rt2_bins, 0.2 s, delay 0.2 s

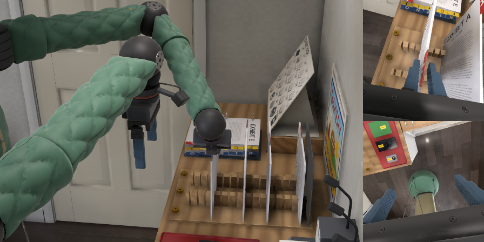R 625 -147 488, 0 0 -100, 0 -100 0, 110. L 726 335 214, -1 65 -76, 100 2 0, 15. Base. Camera 869 -1155 1081, -14 88 -46, 99 15 -2

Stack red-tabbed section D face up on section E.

0 128 128 128 128 128 128 0 128 128 128 128 128 128 254 128 128 128
